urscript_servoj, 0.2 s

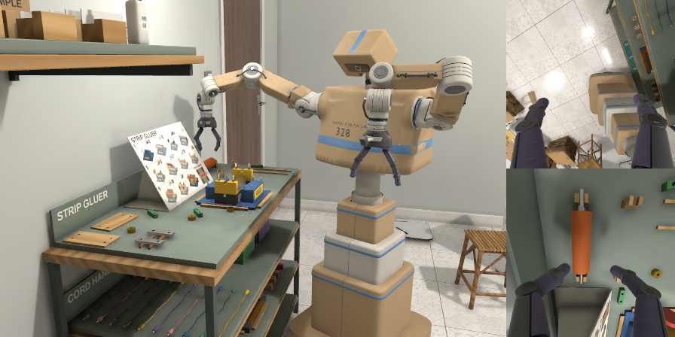R joints -15 120 -23 63 -63 44 -42, 225 -715 941, 0 1 -100, -41 91 1, 62, tips 0 -40 146, 0 39 146. L joints 125 27 -106 101 -84 29 -108, 391 219 995, 0 0 -100, 0 -100 0, 126, tips 0 75 146, 0 -74 147. Torso joints 443. Base. Camera 1624 826 1354, -72 -65 -24, -67 75 -1
servoj([-0.2695, 2.0872, -0.4056, 1.1070, -1.1011, 0.7760, -0.7268]) # right
rq_move(131) # right
set_thumb([0.000, -0.040, 0.146]) # right
set_index([0.000, 0.039, 0.146]) # right
servoj([2.1851, 0.4662, -1.8545, 1.7617, -1.4634, 0.4984, -1.8918]) # left
rq_move(0) # left
set_thumb([0.000, 0.075, 0.146]) # left
set_index([0.000, -0.074, 0.147]) # left
set_torso([0.443])
set_base([0.000, 0.000, 0.0000])

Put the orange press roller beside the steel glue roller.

servoj([-0.4027, 2.0772, -0.4256, 0.9535, -1.0293, 0.8806, -0.7799]) # right
rq_move(140) # right
set_thumb([0.000, -0.039, 0.146]) # right
set_index([0.000, 0.038, 0.146]) # right
set_base([0.000, 0.000, -0.0006])
